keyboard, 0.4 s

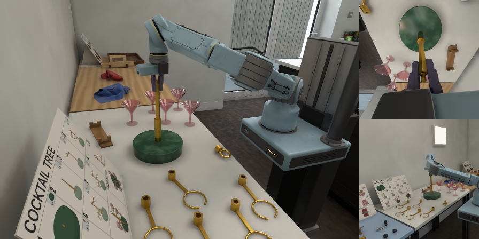R -66 263 812, 0 100 -1, -85 0 -53, 14. Camera 524, 1 43 90, 100 -3 0

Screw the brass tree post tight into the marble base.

> r1 s2 e21 x14
